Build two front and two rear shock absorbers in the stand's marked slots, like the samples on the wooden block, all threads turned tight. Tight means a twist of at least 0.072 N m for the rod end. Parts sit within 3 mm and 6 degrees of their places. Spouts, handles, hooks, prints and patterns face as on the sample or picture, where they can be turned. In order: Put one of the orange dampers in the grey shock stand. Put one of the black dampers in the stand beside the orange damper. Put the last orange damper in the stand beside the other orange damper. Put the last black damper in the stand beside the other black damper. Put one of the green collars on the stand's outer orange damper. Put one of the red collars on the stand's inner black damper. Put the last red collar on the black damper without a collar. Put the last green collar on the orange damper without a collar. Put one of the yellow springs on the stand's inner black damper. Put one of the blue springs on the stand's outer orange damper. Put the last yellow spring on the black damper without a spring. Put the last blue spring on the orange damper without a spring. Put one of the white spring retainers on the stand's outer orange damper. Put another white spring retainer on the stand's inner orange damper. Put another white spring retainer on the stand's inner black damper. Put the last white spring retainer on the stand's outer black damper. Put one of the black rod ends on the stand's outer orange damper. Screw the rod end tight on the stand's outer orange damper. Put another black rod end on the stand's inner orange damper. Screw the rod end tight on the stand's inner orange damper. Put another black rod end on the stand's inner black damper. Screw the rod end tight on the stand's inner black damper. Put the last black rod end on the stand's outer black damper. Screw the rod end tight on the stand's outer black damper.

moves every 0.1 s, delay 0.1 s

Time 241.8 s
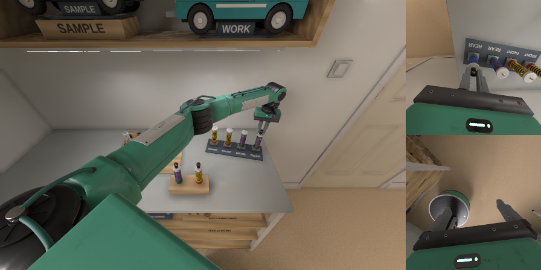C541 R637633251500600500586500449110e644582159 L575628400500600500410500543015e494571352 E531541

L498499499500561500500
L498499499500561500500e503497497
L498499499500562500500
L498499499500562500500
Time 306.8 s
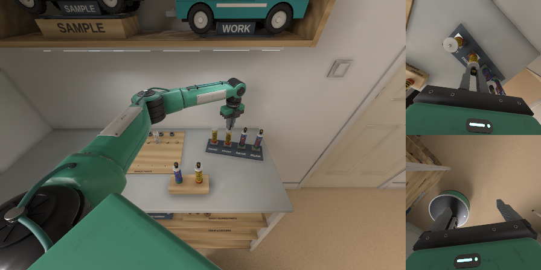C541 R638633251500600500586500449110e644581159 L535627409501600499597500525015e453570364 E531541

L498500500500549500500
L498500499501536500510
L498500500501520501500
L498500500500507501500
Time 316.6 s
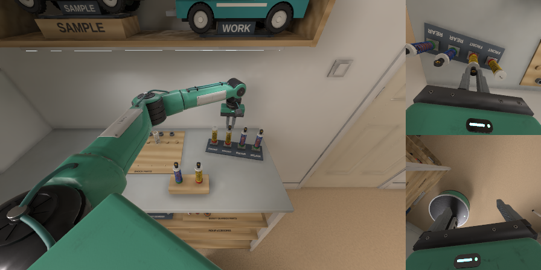C541 R638633251500600500586500449110e644581159 L535627409500600501405500531016e453572363 E531541

L499499500500561500500
L499499499500562501500
L499499499500562500500
L498499499500562500500e502497500
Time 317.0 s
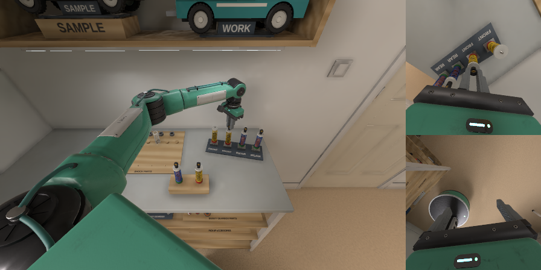C541 R638633251500600500586500449110e644581159 L536627409500600500465500594016e453571363 E531541

L498499499500562500500
L498499499500562500500
L499499499500561500500e504498500
L499499499500561500500
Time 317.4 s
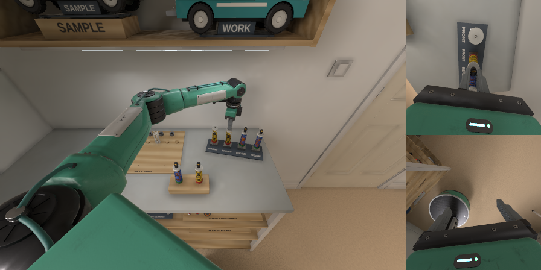C541 R638633251500600500586500449110e644581159 L535627409500600500551500586015e453570364 E531541

L499499499500562500500
L499499500500562500500e504497500
L498499500500560500500
L498499500500549500500
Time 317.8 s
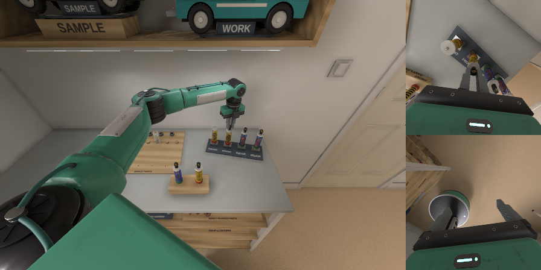C541 R638633251500600500586500449110e644581159 L536627409500600500599500514015e453569364 E531541

L498499500500536500511
L499499499500520500500
hold
hold
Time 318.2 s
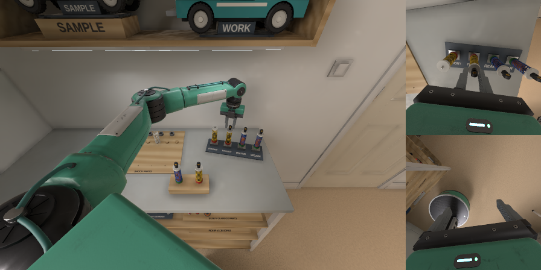C541 R638633251500600500586500449110e644581159 L535627409500600500595500470026e453569364 E531541

hold
L498499500
hold
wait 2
L499499499500475500500
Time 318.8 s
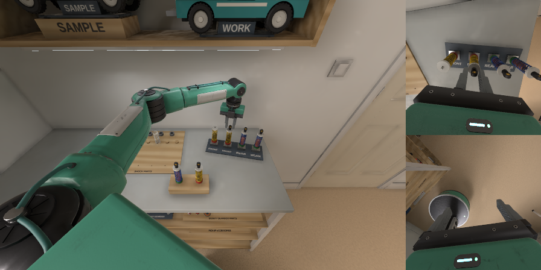C541 R638633251500600500586500449110e644581159 L535627409500600500595500470026e453569364 E531541

L499499499500450500500e503499500
L499500499500439500500
L499499500500438500500
L499500500500438500500
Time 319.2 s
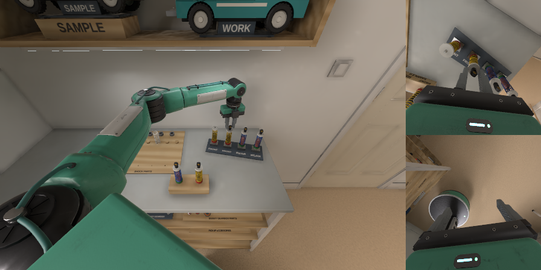C541 R638633251500600500586500449110e644581159 L535627409500600500588500547026e453570364 E531541

L499499500500438500500e504502500
L498499499500439500500
L498499499500438500500e502501500
L498499499500438500500
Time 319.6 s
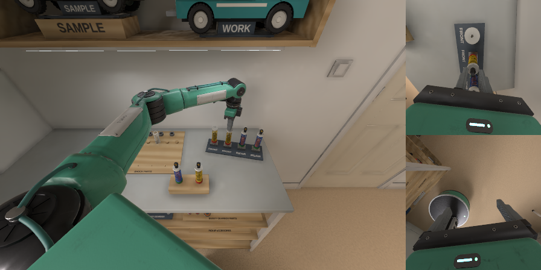C541 R638633251500600500586500449110e644581159 L535627409501600500518500598026e453571364 E531541

L499499499500438501500
L499500499500439500500e504501500
L499499499500439500500
L498498500500438500500
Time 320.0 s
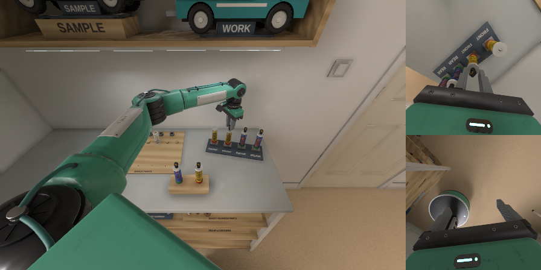C541 R638633251500600500586500449110e644581159 L535627409500600500435500576026e453571363 E531541

L499499499500438500500e505503500
L499499500500438500500
L499499500500438500500
L499500499500438500500e502502499
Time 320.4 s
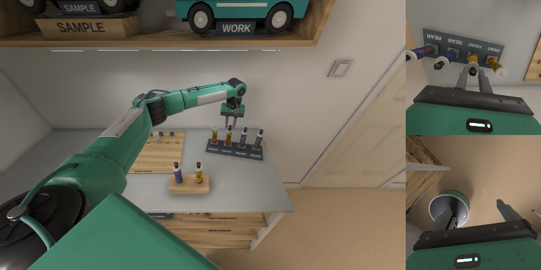C541 R638633251500600500586500449110e644581159 L535627409500600500400500496026e453573363 E531541

L498499499500439500500
L498499500500438500500
L498499500501440500500e503502500
L499500499500451500500
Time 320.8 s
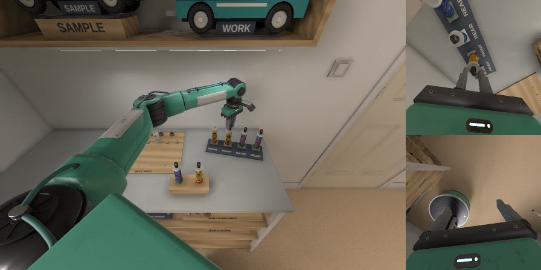C541 R638633251500600500586500449110e644581159 L535627409499600500440500420026e454573363 E531541

L499499499500464500475
L499500499500480500500
hold
hold
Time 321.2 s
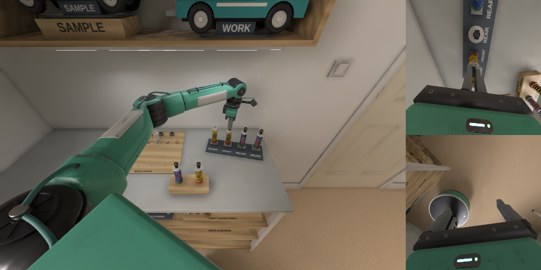C541 R638633251500600500586500449110e644581159 L535627409499600500470500404007e454574363 E531541

L499499500500505500500
L499499500500525499500
L499499499500548499500e500496500
L498499499500559500500
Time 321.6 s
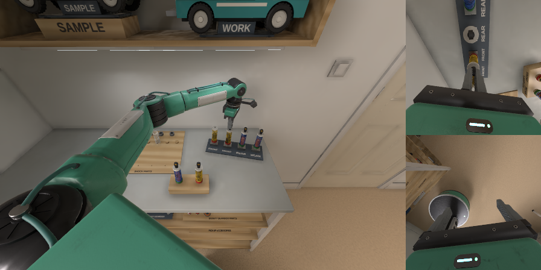C541 R638633251500600500586500449110e644581159 L535627409500600500439500420007e453573363 E531541

L498499499500562500500
L499499499500561500500
L498499499500562500500e504497501
L498499499500562500500
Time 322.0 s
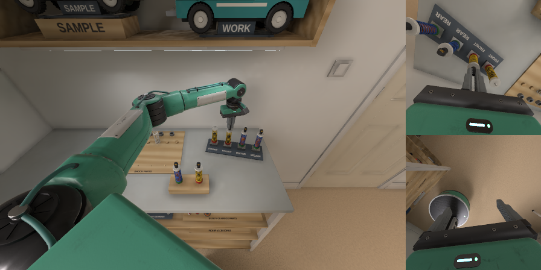C541 R638633251500600500586500449110e644581159 L535627409500600501400500498007e453572363 E531541

L498499499499562500500
L499499499499562501500e506496500
L499499499500561501500
L498499499500562501500
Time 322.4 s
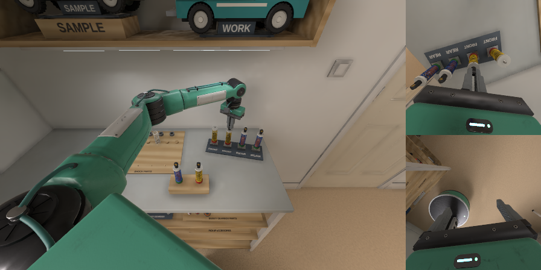C541 R637633251500600500586500449110e644581159 L536627409501600501435500576007e453571363 E531541

L497499499500562500500
L497499499500561501500e504498500
L498499499500562501500
L498499500500563501500e506496500
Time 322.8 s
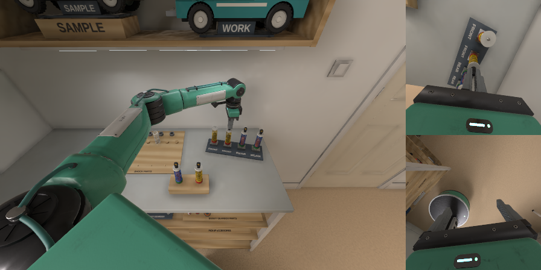C541 R638633251500600500586500449110e644581159 L536627408501600500520500598007e453571364 E531541

L498499500500562501500
L498499500501562501500
L498499500501562501500e505496500
L498499500501561500500
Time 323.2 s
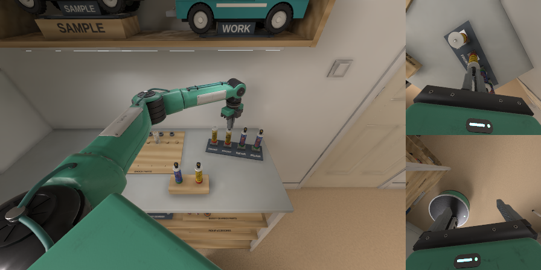C541 R637633251500600500586500449110e644581159 L536627408501600499589500545007e453570364 E531541

L498499500501560500500
L498499500501549500500
L498499500501536500500
L498499500501521500500
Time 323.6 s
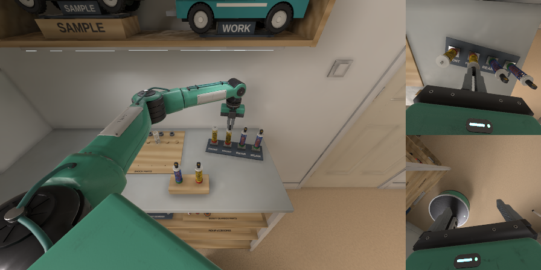C541 R638633251500600500586500449110e644581159 L535627408500600499597499476007e453570364 E531541

L498499500501509500518
hold
hold
hold
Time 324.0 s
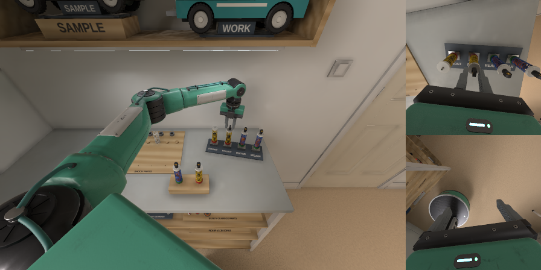C541 R638633251500600500586500449110e644581159 L535627409500600500595500468025e453570364 E531541

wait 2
L499499499500475500500e503498500
L499499499500450500500
L499499500500439500500
L499500500500439500500e504500500
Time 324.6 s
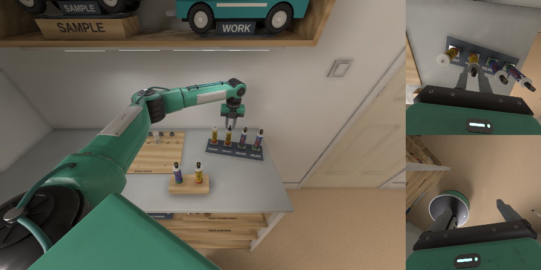C541 R638633251500600500586500449110e644581159 L535627409500600500599500513025e453570364 E531541

L499499499500438500500
L499498499500438500500
L498499499500438500500
L498500500500438500500e504502500
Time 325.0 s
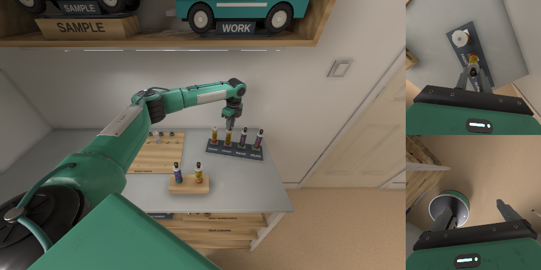C541 R638633251500600500586500449110e644581159 L535627409500600500551500586025e453570364 E531541

L498500500499438500500
L499499500500438500500
L499499499500439500500e504503500
L499499499500439500500
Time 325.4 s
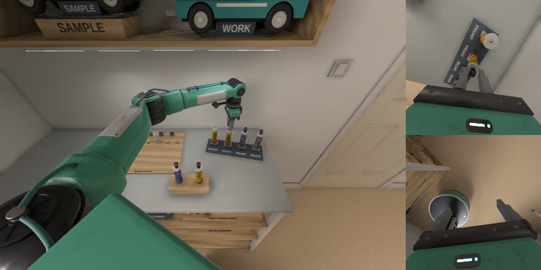C541 R638633251500600500586500449110e644581159 L535627409500600500465500594025e453571363 E531541

L498499499500438500500e503501500
L498500499500438500500
L499499500500438500500
L499499500500438500500e503503499
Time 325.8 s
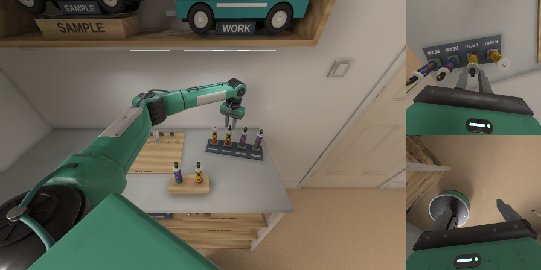C541 R638633251500600500586500449110e644581159 L535627409500600500405500532025e453572363 E531541

L499499500500438500500
L498499499500438500500e502500500
L499499499500438500500
L499499500501440500500
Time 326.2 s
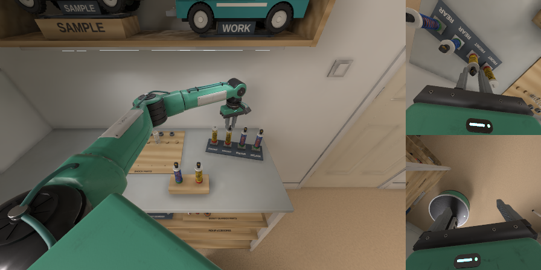C541 R638633251500600500586500449110e644581159 L535627409500600500416500445025e453573363 E531541

L499499499500452500500
L498500499500466500500
L498499500500481500500
L499499500500492500475
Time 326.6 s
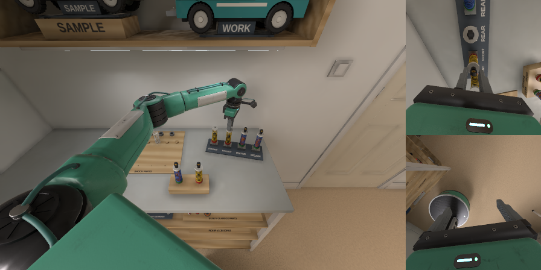C541 R638633251500600500586500449110e644581159 L535627409499600500464500407025e454574363 E531541

L499499499
hold
hold
L499499500500504500500e503496500
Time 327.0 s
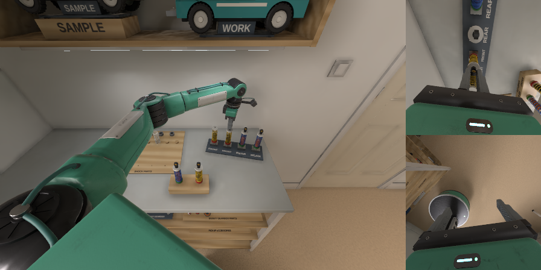C541 R638633251500600500586500449110e644581159 L535627409499600500468500405015e454574363 E531541

L499499500500525499500e501497500
L499499499500547499500
L498499499500559500500e501497500
L498499499500561500500
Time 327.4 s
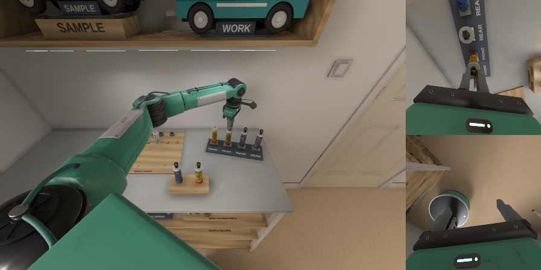C541 R638633251500600500586500449110e644581159 L535627409500600500429500429015e453573363 E531541

L498499499500561500500
L499499499500562500500e503498500
L499499499499562501500
L498499499499562501500
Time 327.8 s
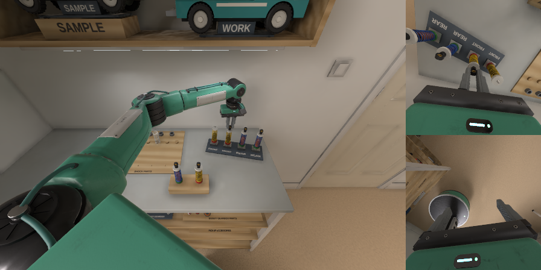C541 R638633251500600500586500449110e644581159 L535627409501600501401501511015e453572363 E531541

L498499499500562500500e502498500
L498499499500562500500
L498499499500561500500
L499499499500561501500e506498500
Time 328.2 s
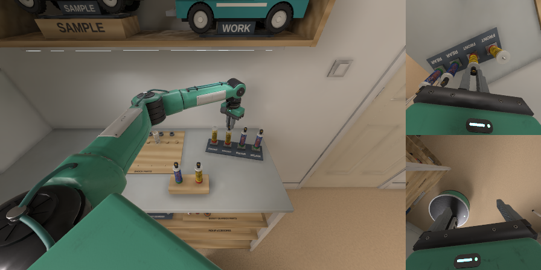C541 R638633251500600500586500449110e644581159 L535627409501600500447500585015e453572363 E531541

L498499499500562501500
L498500499500562500500e503497500
L498500500500562500500
L498500500500562500500
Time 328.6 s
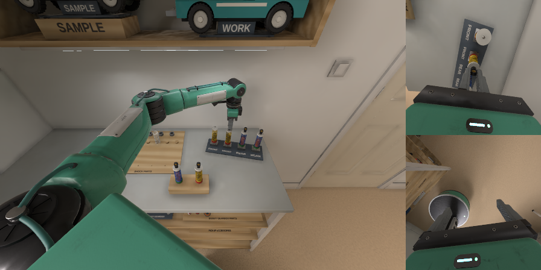C541 R637633251500600500586500449110e644581159 L535627409501600500533500594015e453570364 E531541

L498500499500561501500e505498500
L498500499500562500500
L498500499500562500500
L498500500500560500500e503497500
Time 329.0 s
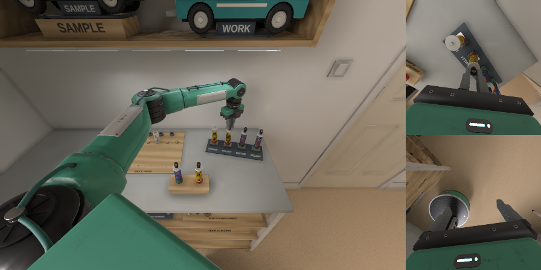C541 R638633251500600500586500449110e644581159 L535627409500600500594500533015e453570364 E531541

L499500500500548500500
L499500500500534500500
L499500499500518500500
L498500499500507500500
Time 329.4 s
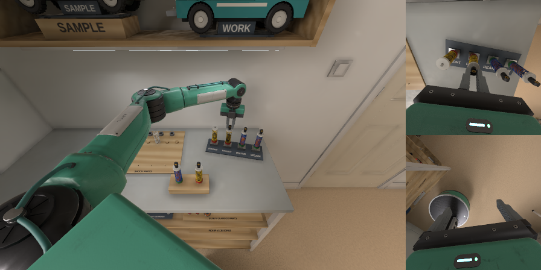C541 R638633251500600500586500449110e644581159 L535627409500600500596500472015e453569364 E531541

hold
hold
L499499500500496500500
L499499500500492501500
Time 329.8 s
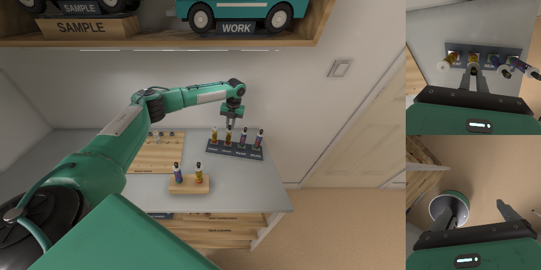C541 R638633251500600500586500449110e644581159 L535627409500600500596500471015e453569364 E531541

L499500500500493500500
L498500499500496500510
hold
L499499500
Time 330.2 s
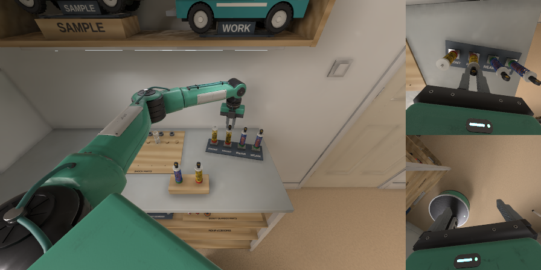C541 R638633251500600500586500449110e644581159 L535627409500600500598500478025e453569364 E531541

hold
hold
hold
L498491499
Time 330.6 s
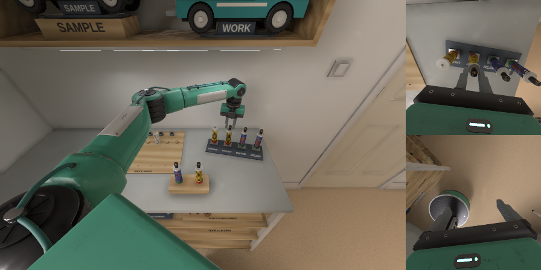C541 R638633251500600500586500449110e644581159 L535627409500600500598500479025e453569364 E531541

L497484499
L490482497
L481487494500499500500
L466495491500497500500
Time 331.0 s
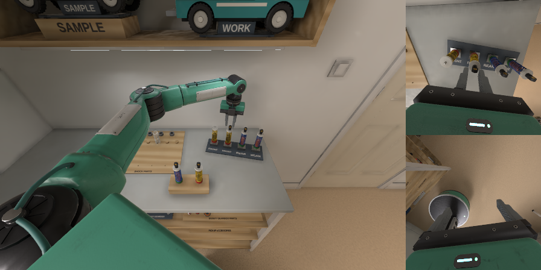C541 R637633251500600500586500449110e644581159 L533622408500600500598500479025e448567364 E531541

L453503488500496500500e454499498
L442509484500496500500
L436510482499496500500
L434511481499495500500
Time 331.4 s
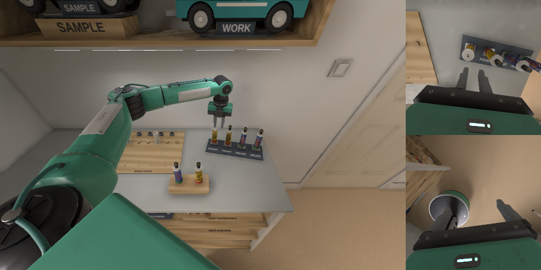C541 R638633251500600500586500449110e644581159 L513624402500600501599500484025e425567361 E531541

L434511482499495500500
L435511482500495500500
L435511482500495500500
L435511481499496500500e447497470
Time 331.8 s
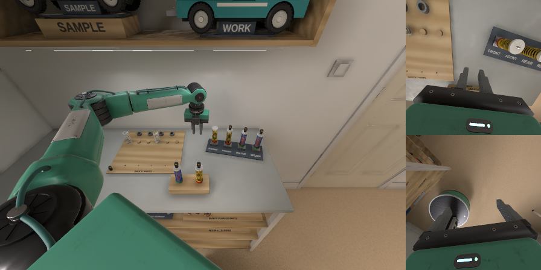C541 R638633251500600500586500449110e645581159 L486629395500600501600500491025e399568351 E531541

L435511481499496500500e451494468
L435511482500495500500e452492464
L435511482500495500497
L435510481500495501500
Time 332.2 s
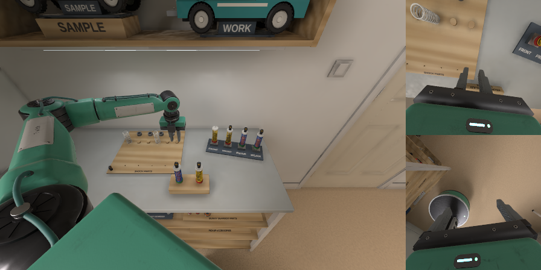C541 R638633252500600499586500449110e645582159 L459634388500600500600500498023e378565335 E531541

L436510481499495501500
L435510482499495500500
L435511482500495500500
L436511482500495500500
